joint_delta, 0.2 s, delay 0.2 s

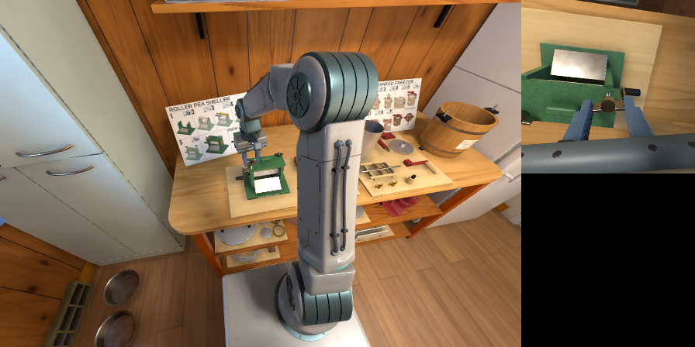R joints 6 22 17 106 -7 53 3, 533 66 200, 1 0 -100, -21 98 0, 39. Torso joints 491. Base. Camera 1 135 721, 66 -13 -74, -20 -98 0

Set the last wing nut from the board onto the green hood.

R496515496513494472505490 B500500500
